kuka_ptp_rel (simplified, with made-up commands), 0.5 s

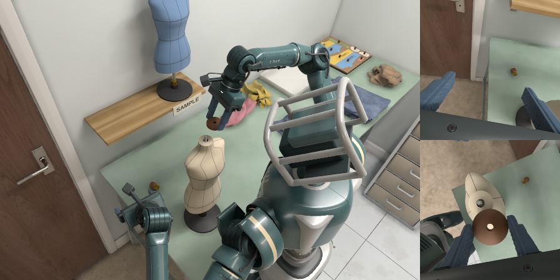R joints 134 17 -89 90 -47 83 -1, 351 48 530, 6 33 -94, 98 -18 0, 51. L joints 138 111 -112 143 -103 73 27, 372 357 364, 75 -11 -65, -14 -99 0, 100. Torso joints 462. Base. Camera -131 559 1201, 47 -48 -74, -68 -73 4

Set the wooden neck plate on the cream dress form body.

R: PTP_REL {A1 0.86, A2 -0.51, A3 0.93, A4 0.48, A5 0.58, A6 -0.01, A7 1.07}
R: GRIP(45.5)
L: PTP_REL {A1 0.00, A2 0.05, A3 0.02, A4 0.03, A5 0.01, A6 0.02, A7 -0.02}
